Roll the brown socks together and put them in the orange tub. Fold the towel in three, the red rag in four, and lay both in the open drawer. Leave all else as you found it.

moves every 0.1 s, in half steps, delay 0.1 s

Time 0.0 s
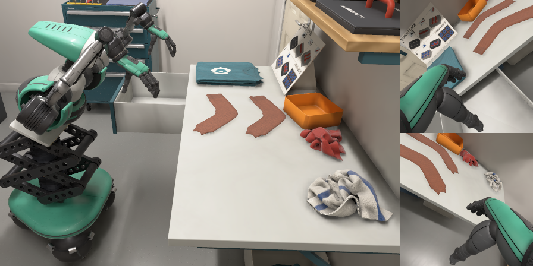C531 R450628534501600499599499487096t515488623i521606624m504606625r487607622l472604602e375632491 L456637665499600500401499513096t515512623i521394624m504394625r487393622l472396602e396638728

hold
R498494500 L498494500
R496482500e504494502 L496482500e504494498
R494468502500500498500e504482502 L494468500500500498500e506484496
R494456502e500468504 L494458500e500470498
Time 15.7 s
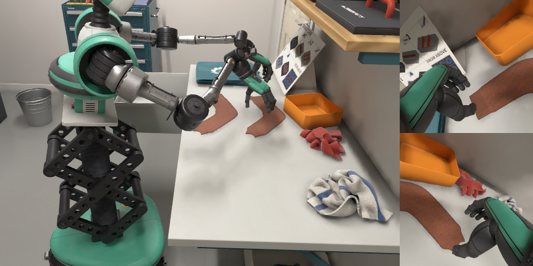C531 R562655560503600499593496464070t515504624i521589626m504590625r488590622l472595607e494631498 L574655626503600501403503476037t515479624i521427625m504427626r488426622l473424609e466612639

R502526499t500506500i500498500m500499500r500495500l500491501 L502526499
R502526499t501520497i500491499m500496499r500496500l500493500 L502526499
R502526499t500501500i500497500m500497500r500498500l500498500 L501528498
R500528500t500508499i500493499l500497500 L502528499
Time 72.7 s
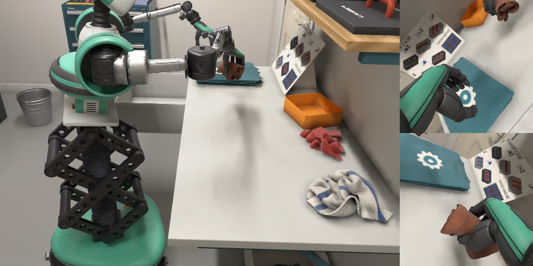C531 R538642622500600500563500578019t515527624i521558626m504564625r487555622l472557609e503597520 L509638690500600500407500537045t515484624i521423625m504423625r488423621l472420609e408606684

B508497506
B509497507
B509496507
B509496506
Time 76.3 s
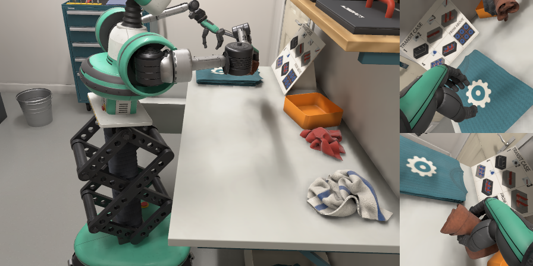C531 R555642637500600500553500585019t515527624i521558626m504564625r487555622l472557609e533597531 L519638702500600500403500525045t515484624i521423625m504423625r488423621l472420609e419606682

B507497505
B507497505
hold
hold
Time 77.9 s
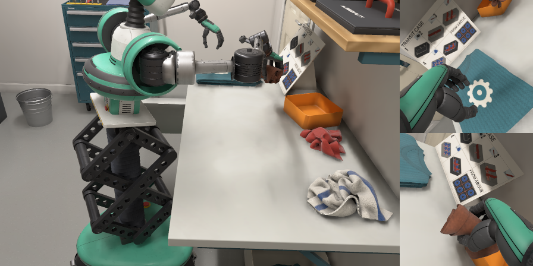C531 R583645619508600504575492566019t515527624i521558626m504564625r487555622l472557609e540598518 L519638703500600500403500524045t515484624i521423625m504423625r488423621l472420609e420606682

R584506435504528491500e502504470
R581508436503528493500e502506477
R583508437505530494500e501506478
R583508437505530494500e499506482
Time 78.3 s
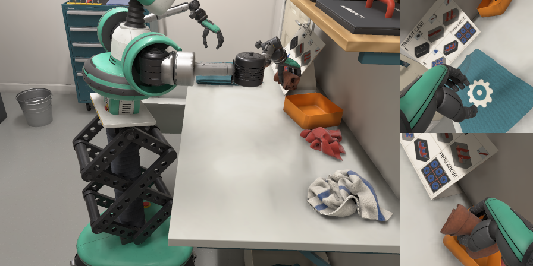C531 R599646607513599505585487551019t515527624i521558626m504564625r487555622l472557609e540599512 L519638703500600500403500524045t515484624i521423625m504423625r488423621l472420609e420606682

R583508437504530491500e500508489
R577510440503526493500e500508496
R560524455502520495500
R542538471502514496500
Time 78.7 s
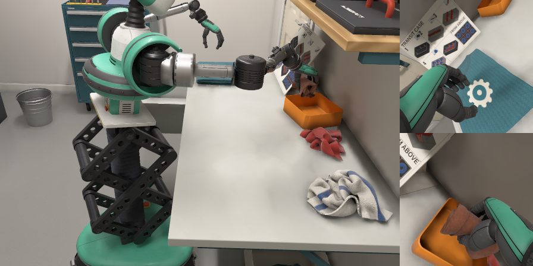C531 R618648593519598505593481531019t515527624i521558626m504564625r487555622l472557609e540600510 L519638703500600500403500524045t515484624i521423625m504423625r488423621l472420609e420606682

R520554489
R510562498501502498500
R504566502
R504566500
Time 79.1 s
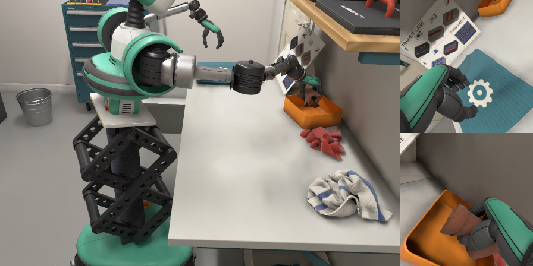C531 R622660590520598505594479527019t515527624i521558626m504564625r487555622l472557609e540605512 L519638703500600500403500524045t515484624i521423625m504423625r488423621l472420609e420606682

R504564502
R504562502e495522520
R502538501e496512514
R500512500e498504504
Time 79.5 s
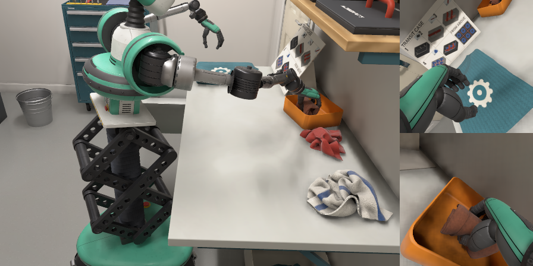C531 R623673591520598505594479527019t515527624i521558626m504564625r487555622l472557609e539611515 L519638703500600500403500524045t515484624i521423625m504423625r488423621l472420609e420606682

hold
R498500499
hold
hold
hold
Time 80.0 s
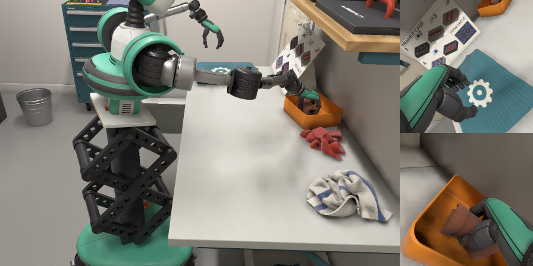C531 R623673591520598505594479527019t515527624i521558626m504564625r487555622l472557609e539612516 L519638703500600500403500524045t515484624i521423625m504423625r488423621l472420609e420606682

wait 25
R500498500t500500501i500501500m500502500r500502500l500503501
R500496500t500490501i500514502m500513501r500512501l498516503
R500494500t500479500i500526501m500518501r500531501l499527502
Rt500477499i500529499m501521500r500533499l499528499
R500496500t500481498i500521498m500518499l502519497
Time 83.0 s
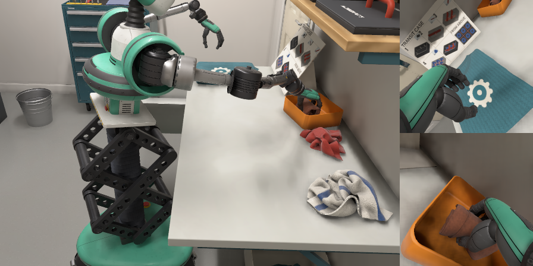C531 R623673591520598505594479527031t515522625i521566627m504571626r487562623l471566611e539612516 L519638703500600500403500524045t515484624i521423625m504423625r488423621l472420609e420606682

R500494500t500491499m500511499r501511498l502512496
Rt500497500
R498494499r500501500
R499494497t500501500
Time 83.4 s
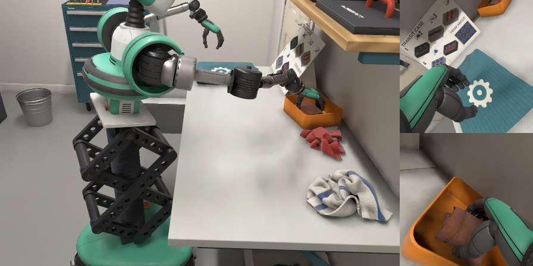C531 R623672591520598505594479527076t515501624i521591625m504591625r488592621l472593608e539611516 L519638703500600500403500524045t515484624i521423625m504423625r488423621l472420609e420606682

R501490498
R500482500
R500472500
R500466500
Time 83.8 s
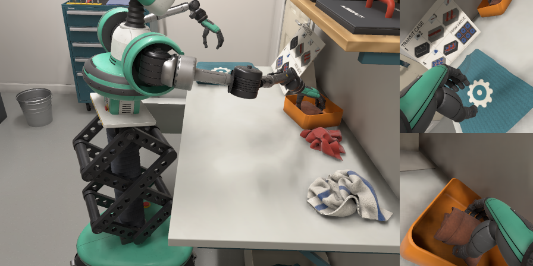C531 R623670591520598505594479527075t515502624i521591625m504592625r487592622l472594607e539610515 L519638703500600500403500524045t515484624i521423625m504423625r488423621l472420609e420606682

R500464500
R498462499 L502500496
R498458499 L508500488
R495454498 L523500462500496500500
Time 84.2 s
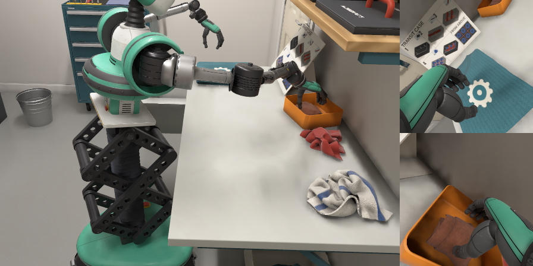C531 R623663591520598505594479527075t515502624i521591625m504592625r487592622l472594607e539608513 L520638703500600500403500524045t515484624i521423625m504423625r488423621l472420609e420606682

R490448498e505470485 L540498435500492500500
R486442496 L552498414501490498500
R483442494 L556498405501488498500
R465448495498494504500 L559498402500484500500
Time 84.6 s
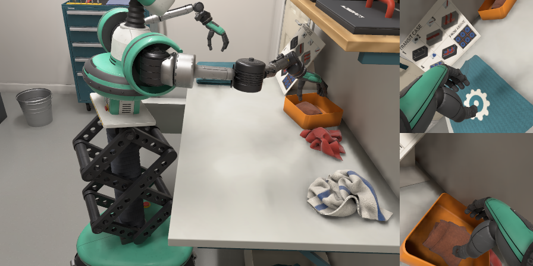C531 R621653590521598505594479527075t515502624i521591625m504592625r487592622l472594607e540602510 L527638691500600500402500520045t515484624i521423625m504423625r488423621l472420609e423607682

R445458495497486507500 L559498402500480500500
R422468498495478511500 L559498402501476498500e554506491
R405474497493474515500 L559498402499474497500e560506488
R396476497493472516500 L559498402498472499500e572506482
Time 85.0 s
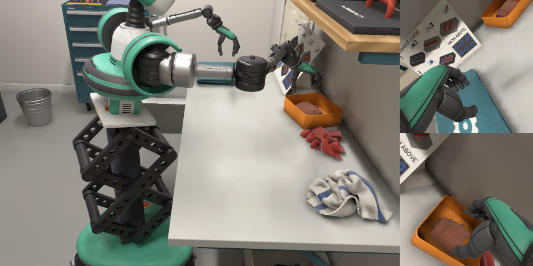C531 R613644590517598505593482533075t515502624i521591625m504592625r487592622l472594607e540598502 L537638673500600500400500508045t515484624i521423625m504423625r488423621l472420609e433610681

R394478496493472516500 L559500402500472500500
R393480498493472516500 L559498402501472498500
R401482497491472516500e494484473 L557500407501474498500
R437486498495482511500 L535498441500482500500
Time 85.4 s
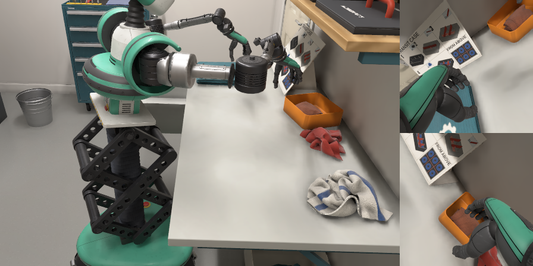C531 R592640589507600503586493550075t515502624i521591625m504592625r487592622l472594607e539596493 L550638653500600500401500489045t515484624i521423625m504423625r488423621l472420609e449611676

R474494499498492505500 L512500477500492500500
hold
hold
hold
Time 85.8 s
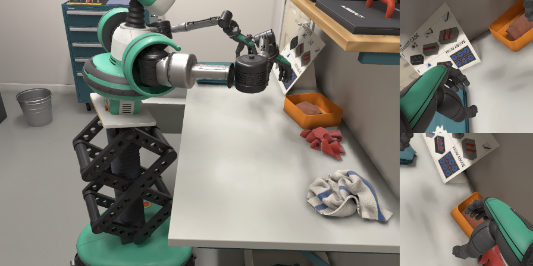C531 R581638588501600500580499560075t515502624i521591625m504592625r487592622l472594607e538594491 L556638643500600501402500478045t515484624i521423625m504423625r488423621l472420609e457612672

hold
B500497498
B497491493
B492481486
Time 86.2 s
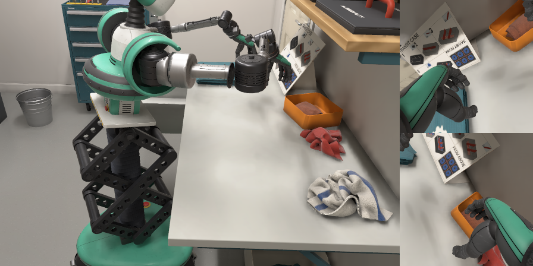C531 R581638588500600500580500559075t515502624i521591625m504592625r487592622l472594607e538594490 L556638643500600500402500478045t515484624i521423625m504423625r488423621l472420609e457612672

B487471478
B483462472
B480456468
B479453465
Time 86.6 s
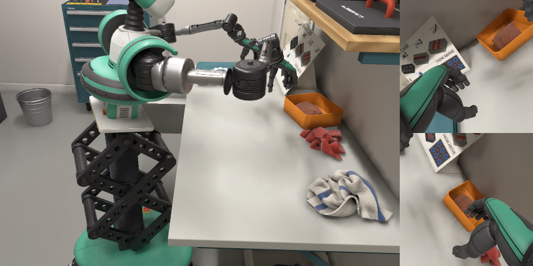C531 R583638568500600499584500555075t515502624i521591625m504592625r487592622l472594607e535594473 L561638625500600500401500484045t515484624i521423625m504423625r488423621l472420609e464612659

B479452464
B480454465
B481458469
B484465473
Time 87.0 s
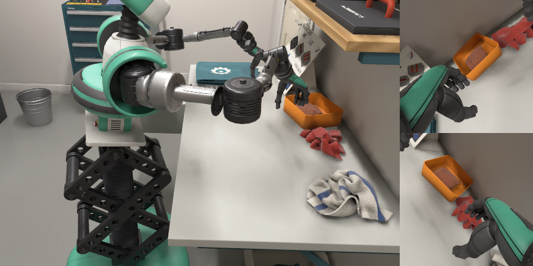C531 R583638536500600500588500547075t515502624i521591625m504592625r487592622l472594607e526594442 L567638593500600500400500493045t515484624i521423625m504423625r488423621l472420609e474612634

B488472479
B492482486
B496491493
B499492494
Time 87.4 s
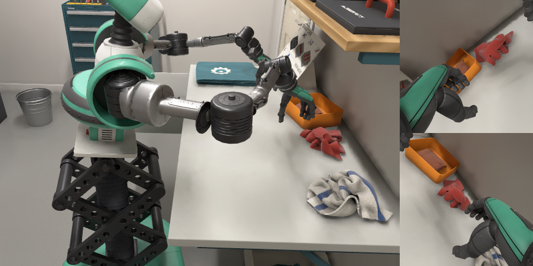C531 R581638508501600500592499540075t515502624i521591625m504592625r487592622l472594607e518594423 L569638567501600501400501500045t515484624i521423625m504423625r488423621l472420609e479612618

B500483488
B499470479
B497458470
B496449465
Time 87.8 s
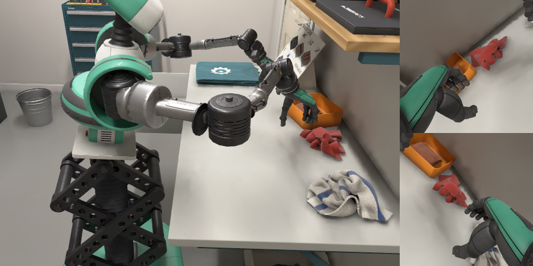C531 R582638499500600499593500537075t515502624i521591625m504592625r487592622l472594607e516594413 L572639558500600499400501504045t515484624i521423625m504423625r488423621l472420609e483612610

B495444462
B495444461
B496448462
B497454466
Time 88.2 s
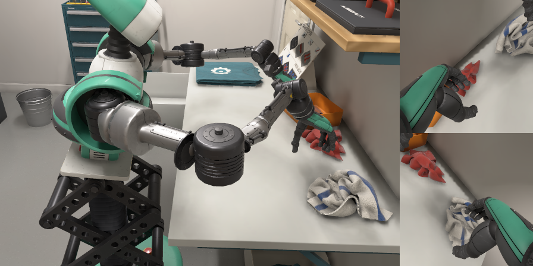C531 R583638463500600500596500528075t515502624i521591625m504592625r487592622l472594607e508594382 L578638523500600500401500513045t515484624i521423625m504423625r488423621l472420609e496612581

B497462473
B498473481
B499487490
hold
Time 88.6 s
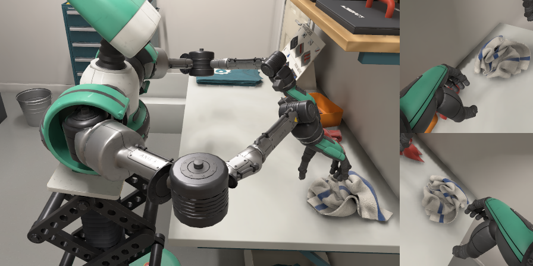C531 R580638431500600500598500520075t515502624i521591625m504592625r487592622l472594607e499594360 L581638491500600501402500522045t515484624i521423625m504423625r488423621l472420609e504612559

hold
hold
hold
hold
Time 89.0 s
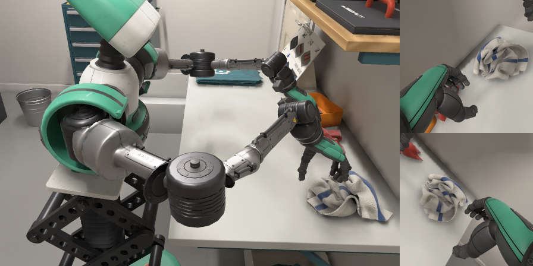C531 R579638430500600499598500519075t515502624i521591625m504592625r487592622l472594607e499594359 L581638490500600500403500523045t515484624i521423625m504423625r488423621l472420609e504612558

hold
hold
hold
hold
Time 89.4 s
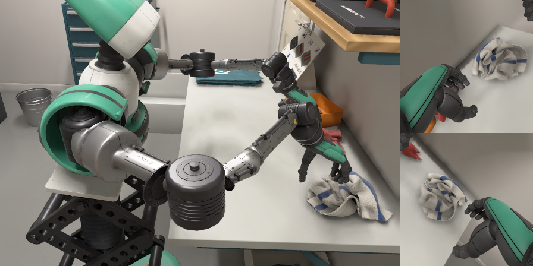C531 R579638428500600500598500519075t515502624i521591625m504592625r487592622l472594607e499594359 L581638488501600500403500523045t515484624i521423625m504423625r488423621l472420609e504612558

hold
R508520510500524500500t500505500i500496500m500496500r500496500l500491502 L496500514500504500500
R519540521500548498500t500511500i500490500m500490500r500490500l500485502 L493504532500506500500
R523552531498558498500t500513500i500487500m500488500r500488500l500484501 L493506542500508500500
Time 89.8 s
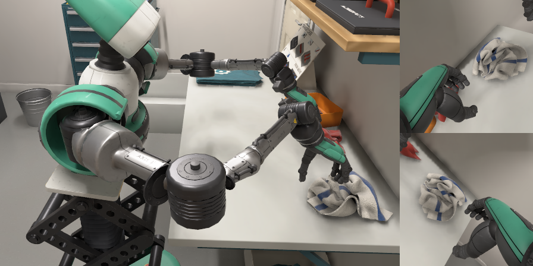C531 R580638428500600500598500517075t515502624i521591625m504592625r487592622l472594607e500594360 L581638489501600500403500523045t515484624i521423625m504423625r488423621l472420609e503612559

R523552533498558498500t500512500i500488500m500488500r500488500l500490500 L493504542500508500500
R523550531498560498500t500501500i499500500m500499500r500494500l500499500 L491504540500508500500
R523550527498560498500t501511499i499495500m500498500r500495500l500499500e538516581 L491504538500508500500
R523550527498560498500t500500501i500498500m500498500r500498500l500498500e535516589 L491504538500510500500
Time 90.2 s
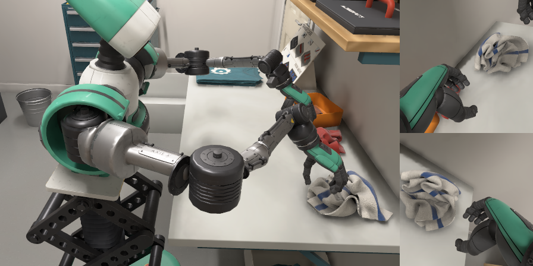C531 R584648434501600499597499477048t515515624i521578625m504578625r487579622l472577609e508598374 L579639497501600500404500529045t515484624i521423625m504423625r488423621l472420609e498612565

R523550529498558498500t500504500i500495500m500495500r500496500 L491504538500510502500
R521550529498558498500t500501500i500496500m500495500l500499500 L493504540500508502500
R521546527498556496500t500510498i500495499m500498499 L493504536500508500500
R512528518500536498500t502525494i500487498m500495499 L495502524
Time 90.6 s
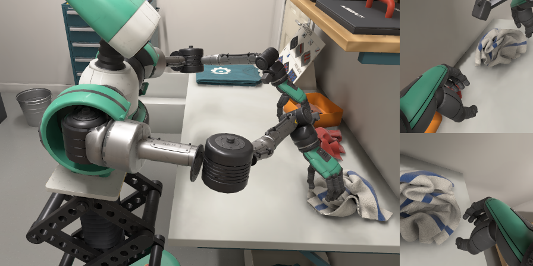C531 R590660441501600498576498435041t515519624i521575625m504575625r487574622l472575609e514603393 L577640506500600500406500535045t515484624i521423625m504423625r488423621l472420609e493612570

R504510508500514498500t500503500i500498500m500499500
Rt499493502i500503501
R498500498
hold
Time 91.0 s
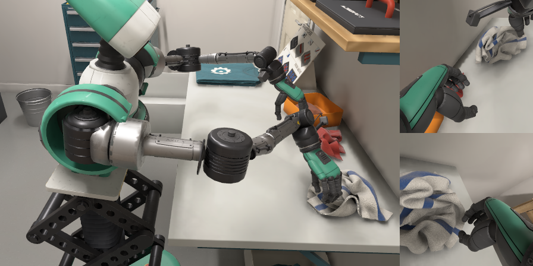C531 R591664443502600497564496423023t516532622i521567625m504572625r487573622l472575609e515605402 L577641509500600500407500538045t515484624i521423625m504423625r488423621l472420609e491612572

Rt500497500
R500512500
R500538496
R498554494
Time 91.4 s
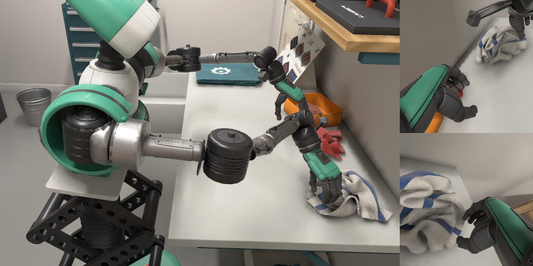C531 R591665443503600497564496423037t515521624i521572626m504573625r487573622l472575609e515606402 L577641509500600500407500537045t515484624i521423625m504423625r488423621l472420609e491612572

R498554496
R498544498
R498534500e498510508
R500524500
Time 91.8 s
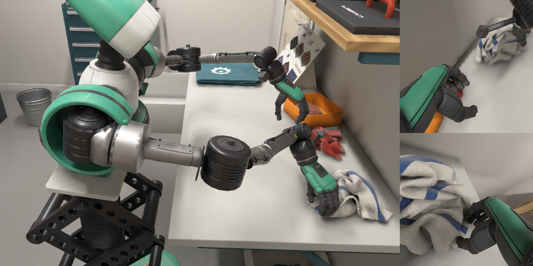C531 R591675442503600497564496423037t515521624i521572626m504573625r487573622l472575609e514611403 L577641509500600500407500537045t515484624i521423625m504423625r488423621l472420609e491612572

hold
hold
Rt502499501
Rt502498501
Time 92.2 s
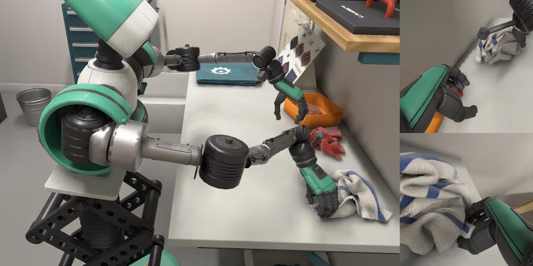C531 R591676443503600498564497423036t514522624i521573626m504573625r487573622l472575609e514611403 L576640509501600500407500538045t515484624i521423625m504423625r488423621l472420609e491612572

R498516496t502503501i500494500m500496500r500495500l500495500
R498512498
R500510498i500494500m500496501r500495500l500495500
Rt501504500i500494500m500496500r500495500l500495500
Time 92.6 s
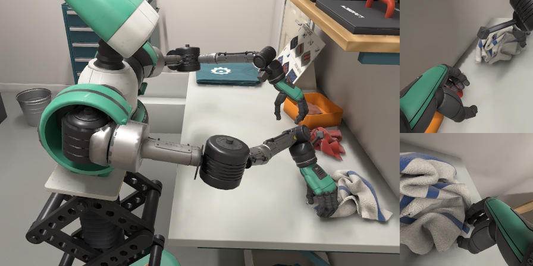C531 R591676443503600498564497423032t514522624i521569626m504570625r487570622l472572609e514611403 L576640509501600500407500538045t515484624i521423625m504423625r488423621l472420609e491612572

Rt501505500i500494500m500495500r500495500l500495500
Ri500494500m500494500r500495500l500495500
R500510496t501506500i500493500m500495500r500495500l500495500
Rt501500500i500493500m500495500r500495500l500495500
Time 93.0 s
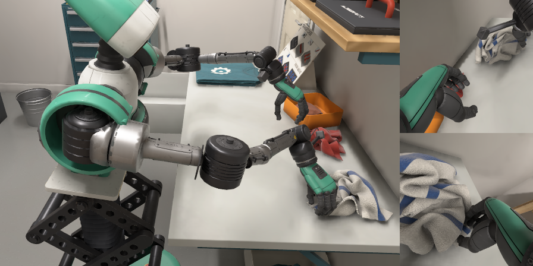C531 R591676443503600498564497424025t514524625i521562626m504565625r487564622l472566609e514611403 L576640509501600500407500538045t515484624i521423625m504423625r488423621l472420609e491612572

Ri500493500m500495500r500495500l500495500
Ri500492499m500495500r500495500l500495500
Ri500492499m500495500r500495500l500495500
Rt501501500i500492499m500494500r500495500l500495500
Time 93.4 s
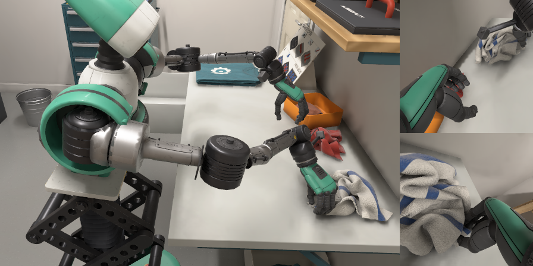C531 R591676443503600498564497423020t514524624i521557626m504560626r487559622l472561609e514611403 L576640509501600500407500538045t515484624i521423625m504423625r488423621l472420609e491612572

Ri500493498m500494500r500494500l500495500
Rm500494500r500494500l501495500
Rm500494500r500494500l501495500
Rm500494500l500495500
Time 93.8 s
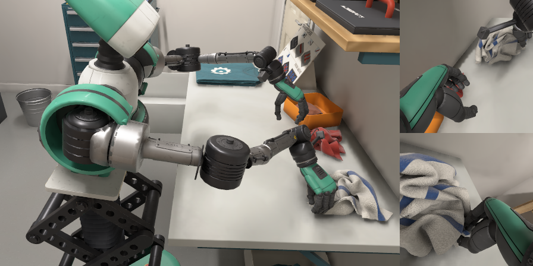C531 R591676442503600498564497423013t514523624i521549625m504553626r487552622l472555609e514611403 L576640509501600500407500538045t515484624i521423625m504423625r488423621l472420609e491612572

Rt502520495i499493497m501496497
Rt504536488i498484493m501492495l500498500
R498498496500498502500t506547478i497478488m501490493
R494474494502494504500
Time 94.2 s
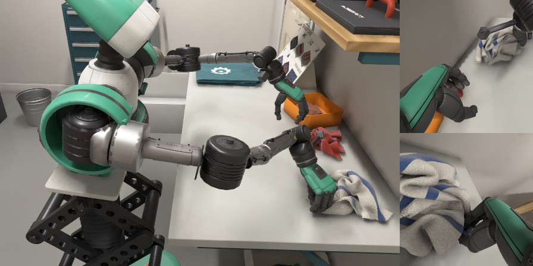C531 R591676443503600498564497423004t514529624i521547624m504548624r487548622l472549609e514611403 L576640509500600500407500537045t515484624i521423625m504423625r488423621l472420609e491612572

R486452490502490504500t506543478i497477487m501487494
R478434491502484502500
R470428491502480502500t506543478m500486493
R464424491502474502500t506544477e492458436
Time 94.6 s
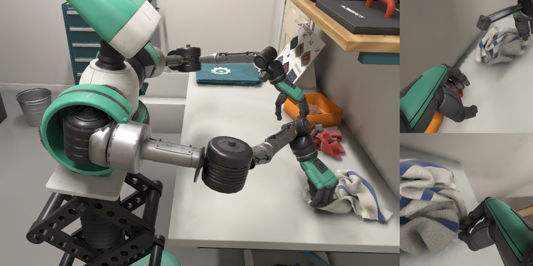C531 R589668441501600499570499428001t515531624i521547625m504548625r487547622l472549609e514607395 L577641509500600500407500538045t515484624i521423625m504423625r488423621l472420609e491612572

R460424491500472500500e488456436
R456422489500470500500t506544477e482458434
R464438491500476502500
R482468495
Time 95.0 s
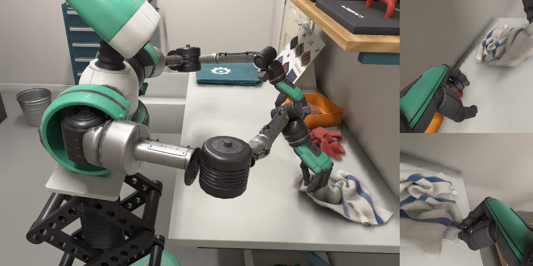C531 R582654440501600500580499440001t515532624i521548625m503548626r487547622l472549609e512599382 L577641509500600500407500538045t515484624i521423625m504423625r488423621l472420609e491612572

Rt506544476
R500502502
R500500500
hold
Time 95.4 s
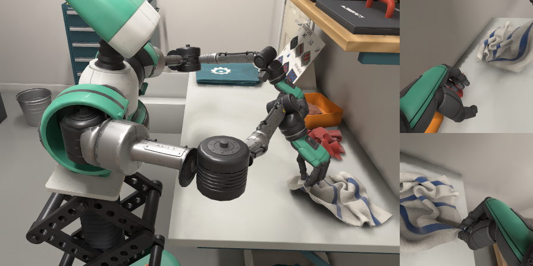C531 R578648439500600500585500447001t515532624i521548625m503548626r487547622l472549609e511597379 L577641509500600500407500537045t515484624i521423625m504423625r488423621l472420609e491612572

hold
hold
hold
R480470493500488500500
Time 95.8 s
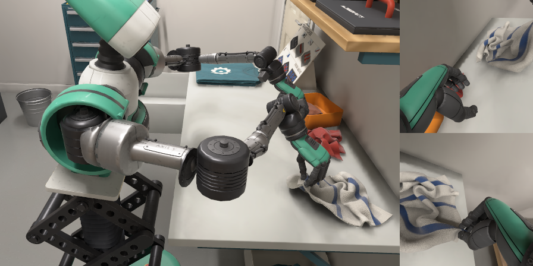C531 R578648439500600500585500447001t515532624i521548625m503548626r487547622l472549609e511597379 L577641509500600500407500538045t515484624i521423625m504423625r488423621l472420609e491612572

R458440485500478500500
R447422479500474498500
R447424479500474500500
R449434477500472502500e464472445
